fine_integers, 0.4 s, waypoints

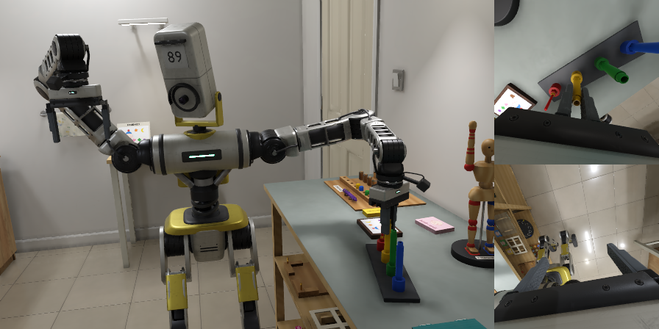R 282 -289 398, 0 0 -100, 0 -100 0, 110. L 364 471 108, 0 0 -100, 51 -86 0, 15. Base. Camera 1336 -9 559, -96 11 -24, 13 99 -5
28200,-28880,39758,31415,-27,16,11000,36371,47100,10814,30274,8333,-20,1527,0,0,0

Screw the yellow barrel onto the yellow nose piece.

28201,-28884,39756,31415,-27,16,11000,36369,47083,10816,30682,6679,-23,890,-15,2,0
